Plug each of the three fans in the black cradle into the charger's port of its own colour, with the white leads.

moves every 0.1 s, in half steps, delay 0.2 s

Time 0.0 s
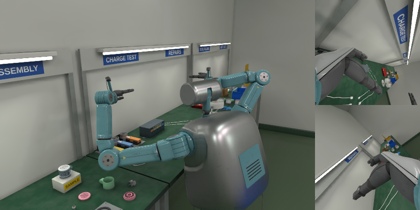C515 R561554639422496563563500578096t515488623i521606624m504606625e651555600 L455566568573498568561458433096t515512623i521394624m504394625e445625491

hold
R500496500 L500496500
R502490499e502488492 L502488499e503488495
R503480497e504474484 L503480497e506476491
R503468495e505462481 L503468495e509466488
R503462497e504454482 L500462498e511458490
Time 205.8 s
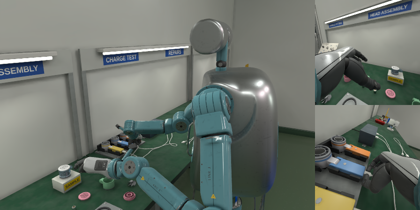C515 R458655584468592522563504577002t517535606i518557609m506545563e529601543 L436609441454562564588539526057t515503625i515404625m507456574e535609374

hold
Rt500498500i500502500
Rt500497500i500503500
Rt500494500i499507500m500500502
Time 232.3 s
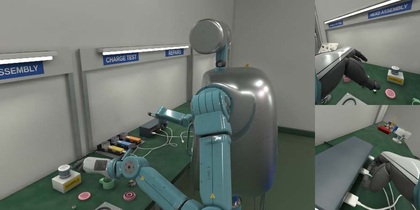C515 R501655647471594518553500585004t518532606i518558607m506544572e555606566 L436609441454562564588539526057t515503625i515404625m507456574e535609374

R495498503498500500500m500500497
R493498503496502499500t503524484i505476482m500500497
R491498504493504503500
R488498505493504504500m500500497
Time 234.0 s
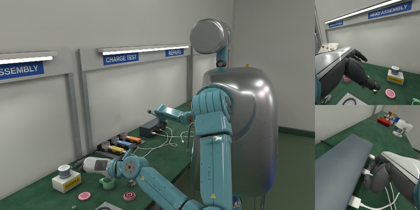C515 R500655647468594510559512580002t514535606i518558608m506545563e550603569 L436609441454562564588539526057t515503625i515404625m507456574e535609374

R493498503
R500500500t505518489i504481488
R500500500t501507497i501493497
Rt499500500i499500500
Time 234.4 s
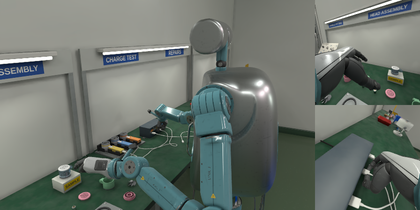C515 R500655647467594510558512580002t515534606i519558608m506545563e551603568 L436609441454562564588539526057t515503625i515404625m507456574e535609374

Rt499499500i500501500
Rt500498500i500501500
R500502500t500497500i500501499
Rt500494501i499505500m500500502
Rt502492500i499507499m500499506
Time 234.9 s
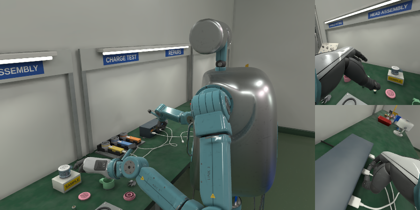C515 R500655647467594510558512581006t514532607i518561608m506545563e551603568 L436609441454562564588539526057t515503625i515404625m507456574e535609374

R500500500t503496500m500498507
Ri500502500m500499507
Rt502501500m500500506
hold
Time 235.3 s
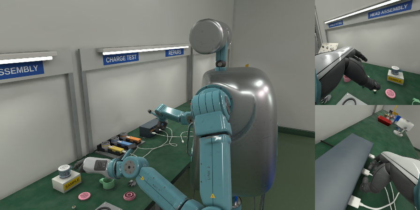C515 R500655647467594510558512580015t516526607i517568607m506543570e551603568 L436609441454562564588539526057t515503625i515404625m507456574e535609374

hold
R505492497
R510482494
R517472488500498500500e530516497
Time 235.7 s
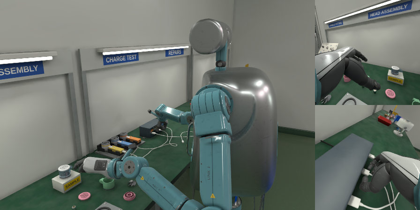C515 R500655647467594510558512580014t517526607i517567608m506543574e552604568 L436609442454562564588539526057t515503625i515404625m507456574e535609374

R524464485500492500500e540520495
R528468484500482500500t500501500
R526478484500474500500
R525490483502468500500
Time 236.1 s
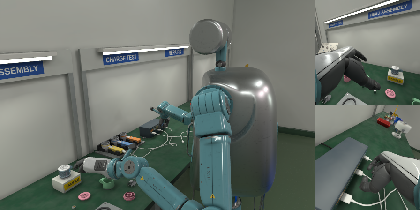C515 R505648644466594508553512584014t517526607i517567608m506543574e559608567 L436609441454562564588539526057t515503625i515404625m507456574e535609374

R524496487502462500500
R524500487502460500500i500499500
R522500487501460502500
R522500485501460502500
